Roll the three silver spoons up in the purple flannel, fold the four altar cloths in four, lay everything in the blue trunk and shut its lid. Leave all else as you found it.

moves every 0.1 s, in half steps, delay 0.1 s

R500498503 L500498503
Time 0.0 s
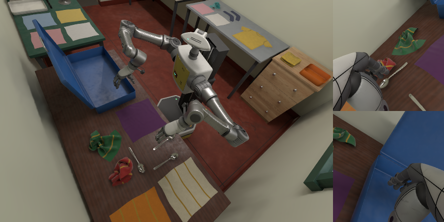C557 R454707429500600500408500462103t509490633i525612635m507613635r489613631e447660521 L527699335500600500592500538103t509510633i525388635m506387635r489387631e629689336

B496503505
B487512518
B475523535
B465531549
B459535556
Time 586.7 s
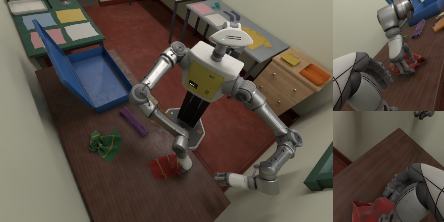C557 R558743305489598513565517426029t515529634i525575635m507574635r489543571e485660373 L604716280472596505595529487044t514479634i526419636m507419636r489457572e704680332

R507498495508500506500t501503500m500496500r500500501
R507498495508500509500t501505500i500494500m500494500
R505498497508500509500t501507500i500495500
R504498498508500509500t500503500i500495500m500496500
R504498498509500507500t500503500i500495500m500495500
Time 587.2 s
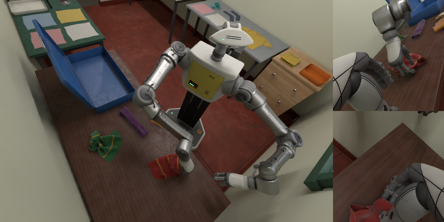C557 R559743304483596521563527427015t516535634i526567635m507567635r489543572e492658369 L604716280472596505595529487044t514479634i526419636m507419636r489457572e704680332

R505496497509500507500t500503500i500495500m500495500
R504496498506500505500i500495500m500495500
Rt501503500i500495500m500495500
Rt501504500i500495500m500495500
Ri500494500m500495500
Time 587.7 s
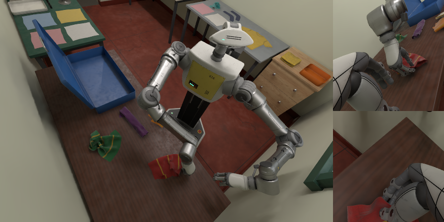C557 R560743303478594526562534429004t517539634i526560636m507559635r489543572e496657367 L604716280472596505595529487044t514479634i526419636m507419636r489457572e704680332

Rt501504500i500494500m500495500
Rt501504500i500494499m500495500
Rt501506500i500495499m500494500
Rt501505499i499496499m500497498
Rt502512496i498493497m499493496r500500498
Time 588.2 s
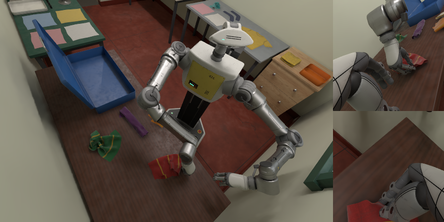C557 R560743303478594526562534429000t516539636i527554636m507555637r489543572e496657367 L604716280472596505595529487044t514479634i526419636m507419636r489457572e704680332

Rt502518494i497491497m499491495r500500497
Rt502519494m499490495r500500497
Rt502519494r500500497
Rt502519494r500500497
Rt502519494r500500497
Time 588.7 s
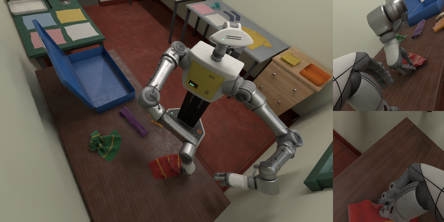C557 R560743303478594526562534429000t517539635i527554636m508554636r489543568e496657367 L604716280472596505595529487044t514479634i526419636m507419636r489457572e704680332

Rt502518494r500500497
Rt502518494r500501497
Rt502518494r500501497
Rt502518494r500501497
Rt502518494
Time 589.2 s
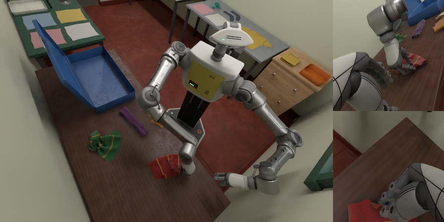C557 R560743303479594526562534429000t517540635i527554636m508554636r489544563e496657367 L604716280472596505595529487044t514479634i526419636m507419636r489457572e704680332

R499492504t502518494r500501498
R498486506497500500500t502518494r500502499
R498484506496502499500t502518494
R497484508t502518494e492490504
R497484508497502498500t502518494e493488502
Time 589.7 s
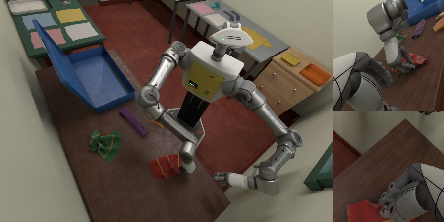C557 R560741304479595525561532428000t517540635i527554636m508554636r489546561e494655368 L604716280472596505595529487044t514479634i526419636m507419636r489457572e704680332

R497484508497502498500t502518494
R497486508497502498500t502518494
R495486509495504496500t502518494
R495486509495504496500t502518494
R494486511495504496500t502518494
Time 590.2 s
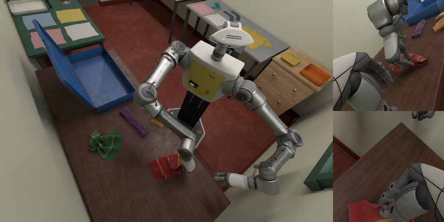C557 R559738305482596522560528425000t517540635i527554636m508554636r489547561e490653370 L604716280472596505595529487044t514479634i526419636m507419636r489457572e704680332

R496486512495504496500t502518494
R494486513495504496500t502518494
R493486512494506495500t502518494
R493488512494506495500t502518494
R497492510t502518494
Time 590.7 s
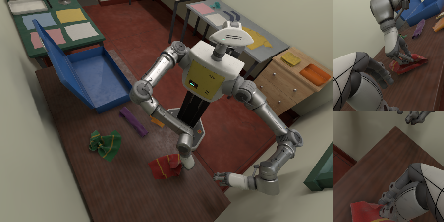C557 R558734307486597518558522422000t517540635i527554636m508554636r489547561e484652373 L604716280472596505595529487044t514479634i526419636m507419636r489457572e704680332

Rt502518494
R500498503t502518494
Rt502518494
Rt502518494
R499498502t502518494
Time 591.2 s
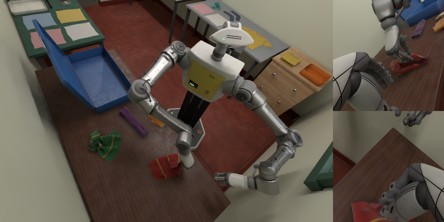C557 R558734308487598517558521421000t517540635i527554636m508554636r489547561e483652373 L604716280472596505595529487044t514479634i526419636m507419636r489457572e704680332

R498498499t502518494 B498501499
R498498496t502518494 B496502498
R498498496t502518494 B494502496
R497498495498498499500t502518494 B493502496
R493498492t502518494 B492503495
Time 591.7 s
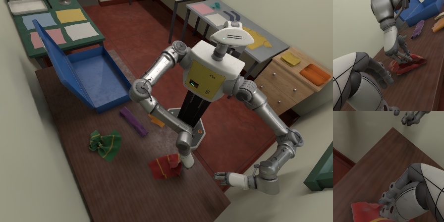C557 R558734308487598517557521421000t517540635i527554636m508554636r489547561e485652375 L605716282472596506595529486044t514479634i526419636m507419636r489457572e705680333

R493498489500496500500t502518494 B491504494
R494498485t502518494 B490505493
R494498485499498502500t502518494 B489505492
R492498484499498502500t502518494 B487505491
R491498483500496500500t502518494 B486506491
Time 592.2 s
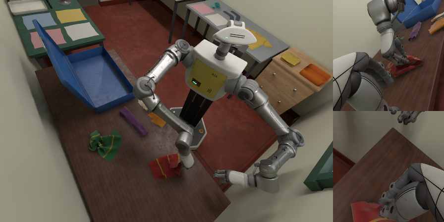C557 R557734308487598517557521421000t517540635i527554636m508554636r489547561e490652380 L606716284472596507594529484044t514479634i526419636m507419636r489457572e707680333

R491496483498496499500t502518494 B486506491
R492498481498496499500t502518494 B485506490
R492500478500496500500t502518494 B485506490
R490498480500496500500t502518494 B484507490
R492496481499496502500t502518494e519496489 B484507489
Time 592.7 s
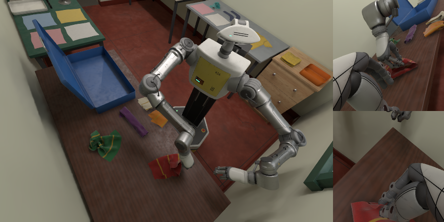C557 R558734308487598517558521421000t517540635i527554636m508554636r489547561e498653387 L607716289472596507594529481044t514479634i526419636m507419636r489457572e711680333

R492498481499496502500t502518494 B484507489
R492498478498496499500t502518494 B485506490
R490500480498496499500t502518494 B485506490
R490498480500496500500t502518494 B485506490
R491496483499496502500t502518494 B485506490
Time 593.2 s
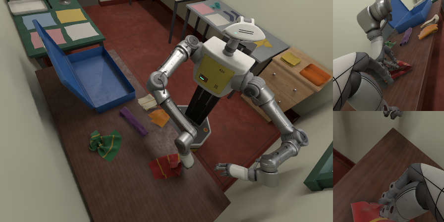C557 R557734308488598517558521421000t517540635i527554636m508554636r489547561e508653393 L609716293472596508593529477044t514479634i526419636m507419636r489457572e714679334

R494496482t502518494 B486506491
R494496485500498500500t502518494 B487505492
R493498487500496500500t502518494 B489505492
R493498487t502518494 B490504493
R493498489t502518494 B491504494
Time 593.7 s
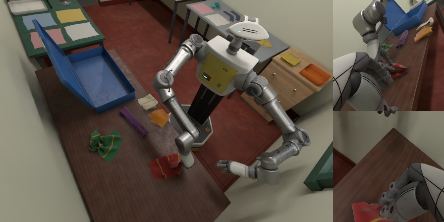C557 R557734308487598517557521421000t517540635i527554636m508554636r489547561e515655397 L611716296473596509592529474044t514479634i526419636m507419636r489457572e717679334

R496498492500498500500t502518494 B492503495
R497498495t502518494 B493503495
R498498496t502518494 B495502497
R498498499t502518494 B496502498
Rt502518494
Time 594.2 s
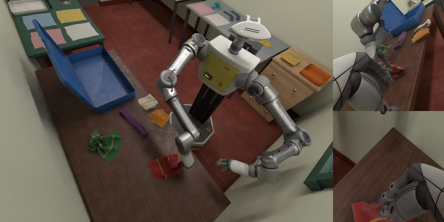C557 R558734308487598517557521421000t517540635i527554636m508554636r489547561e520656399 L612716298473596510592529473044t514479634i526419636m507419636r489457572e718679334

R499498502t502518494
Rt502518494
Rt502518494
Rt502518494
Rt502518494
Rt502518494
Rt502518494
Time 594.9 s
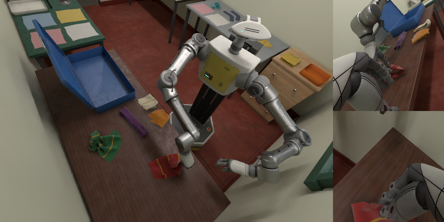C557 R558734308487598517557521421000t517540635i527554636m508554636r489547561e520656399 L612716298473596510592529473044t514479634i526419636m507419636r489457572e718679334

Rt502518494
Rt502518494
Rt502518494
R499496504t502518494
R499486512497502498500t502518494
R495472519495504496500t502518494
R493466525494504495500t502518494
R492466527492504494500t502518494
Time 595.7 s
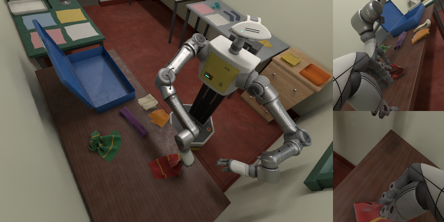C557 R557730311490598514556518419000t517540635i527554636m508554636r489547561e514653402 L612716298473596510592529473044t514479634i526419636m507419636r489457572e718679334

R493470528492506494500t502518494
R493474528492508494500t502518494
R492478529492508494500t502518494
R491482531491508493500t502518494
R491484534489508491500t502518494
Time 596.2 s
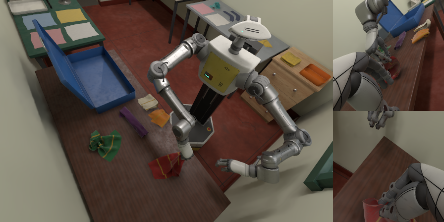C557 R555724317496600507551508414000t517540635i527554636m508554636r489547561e503650411 L612716298473596510592529473044t514479634i526419636m507419636r489457572e718679334

R492486537488510493500t502518494
R492488539488510493500t502518494
R492490539486512492500t502518494
R491492541486512492500t502518494
R491492541485512493500t502518494
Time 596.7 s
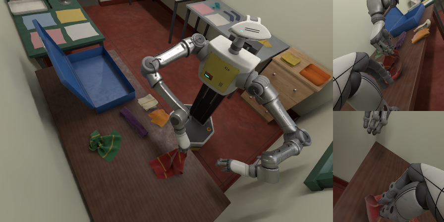C557 R553721326502600495542494409000t517540635i527554636m508554636r489547561e492656424 L612716298473596510592529473044t514479634i526419636m507419636r489457572e718679334

R491494541487512494500t502518494
R492498539487512494500t502518494e474544549
R490502538487510494500t502518494
R492506537487510494500t502518494
R490506535487510494500t502518494
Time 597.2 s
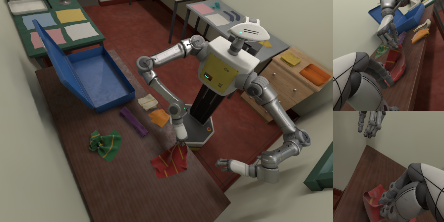C557 R551720335506598482532481407000t517540635i527554636m508554636r489547561e486669438 L612716298473596510592529473044t514479634i526419636m507419636r489457572e718680334

R490512538488510496500t502518494
R492516537488510496500t502518494
R492518537488510496500t502518494
R490522535487510497500t502518494
R491522534487510497500t502518494
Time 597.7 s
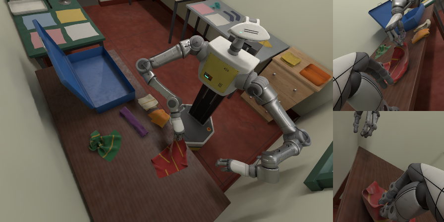C557 R548724343507595470522469408000t517540635i527554636m508554636r489547561e485685452 L612716298473596510592529473044t514479634i526419636m507419636r489457572e718680334

R494516523t502518494
Rt502518494
Rt502518494
Rt502518494
Rt502518494
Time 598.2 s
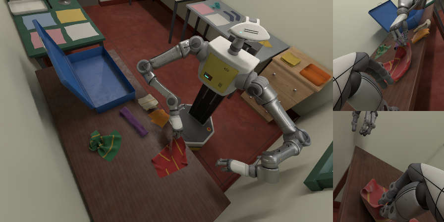C557 R548727346507594467520466408000t517540635i527554636m508554636r489547561e486690457 L612716298473596510592529473044t514479634i526419636m507419636r489457572e718680334

Rt502518494
Rt502518494
Rt502518494
R497502510497504500500t502518494 L489502501498498496500
R493510525493510499500t502518494 L466508501494494485500
R490516538490514497500t502518494 L448512502491490475500t500501500i500499500
R486518540490514497500t502518494 L441510504491488473500
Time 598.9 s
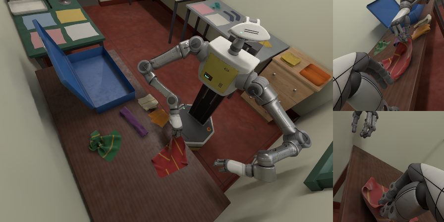C557 R547728350506593463514462408000t517540635i527554636m508554636r489547561e488697463 L606718298482598506595519476044t514479634i526419636m507419636r489457572e714678329

R490518535493512499500t502518494 L441510507491488475500m500499500
R495516526494510501500t502518494 L443510511492488478500
R498514522496508499500t502518494 L444510517493488479500t500501500i500499500
R498512519497506500500t502518494 L445508521495488481500
R496512518497504500500t502518494 L445508525496488482500t500501500i500499500m500499500
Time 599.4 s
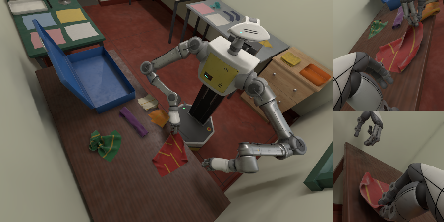C557 R545733356503591458506458410000t517540635i527554636m508554636r489547561e492706473 L592722300503600500599497486046t513481634i526418636m507418636r489457572e698679320

R496512518497504500500t502518494e506510518 L443508527496488482500t500501500
R496514518497506500500t502518494 L443508527496488482500t500501500i500499500m500499500
R498516516497506500500t502518494 L445510525498488480500t500501500
R496518518498506499500t502518494 L447514525499488479500t500501500i500499500m500499500
R495520519497508500500t502518494 L449518523499486479500t500501500
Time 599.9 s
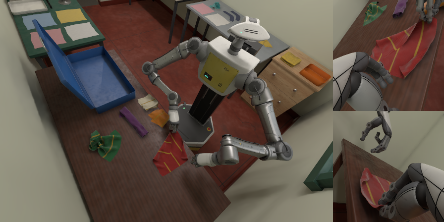C557 R544737360501590456502456410000t517540635i527554636m508554636r489547561e495711479 L578725306521598500598479497049t513482634i526416636m507416636r489457572e678684314

R494524523496512499500t502518494 L450524522499486479500t500501500i500499500m500499500
R494526523494512501500t502518494 L451528520500486477500t500501500
R495522519494510501500t502518494 L459524516500488480500
R499512512497506500500t502518494 L480512510499494489500
Rt502518494
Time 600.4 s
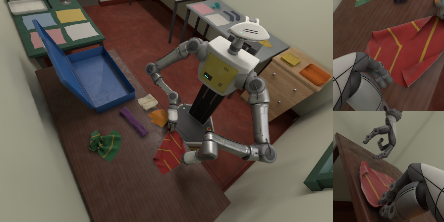C557 R542742364497588453494453412000t517540635i527554636m508554636r489547561e502718486 L568731310538592503592462507051t513483634i526416635m507416636r489457572e659688312

Rt502518494
Rt502518494 L502498501
Rt502518494
Rt502518494
R500500500t502518494 L499498502
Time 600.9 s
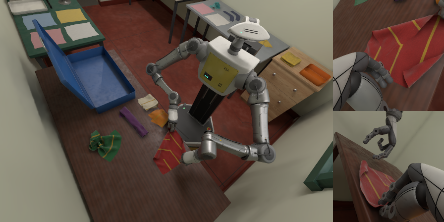C557 R542742364497588453494453412000t517540635i527554636m508554636r489547561e502718486 L568731310538593502592462507051t513483634i526416635m507416636r489457572e659688312

Rt502518494
R500498500t502518494
Rt502518494
Rt502518494
Rt502518494
Rt502518494 L501500506500498500500
Rt502518494 L498504529500486500500
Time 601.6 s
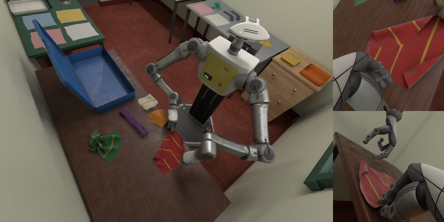C557 R542742364497588453494453412000t517540635i527554636m508554636r489547561e502718486 L568731310538593503592462507051t513483634i526416635m507416636r489457572e659688312

Rt502518494 L498510554500474500500
Rt502518494 L497514562499472502500
Rt502518494 L499514550499476502500
Rt502518494 L502518532500486500500
Rt502518494 L506522518
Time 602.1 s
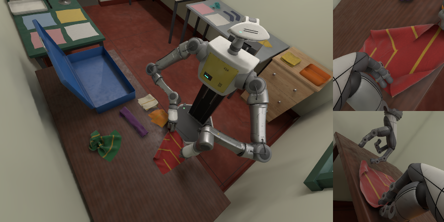C557 R542742364497588453494453412000t517540635i527554636m508554636r489547561e502718486 L568735322536593510589463526051t513483634i526416635m507416636r489457572e659694315

Rt502518494 L505522509
Rt502518494 L505522507
Rt502518494 L506514505
Rt502518494 L509506505
Rt502518494 L512500507
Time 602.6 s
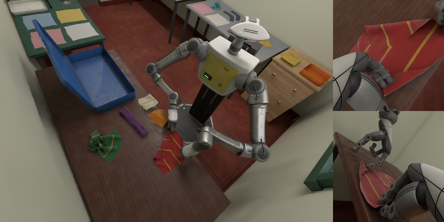C557 R542742364497588453494453412000t517540635i527554636m508554636r489547561e502718486 L569740324536593510589463526051t513483634i526416635m507416636r489457572e661697317

Rt502518494 L515500507
Rt502518494 L518500506
Rt502518494 L521498506
Rt502518494 L521498506
Rt502518494 L521498506
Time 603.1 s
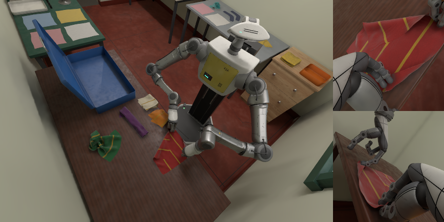C557 R542742364497588453494453412000t517540635i527554636m508554636r489547561e502718486 L574740325536593510589463526051t513483634i526416635m507416636r489457572e665697317

Rt502518494 L521498506
Rt502518494 L521498506
Rt502518494 L518498506
Rt502518494 L517500508
Rt502518494 L517500508
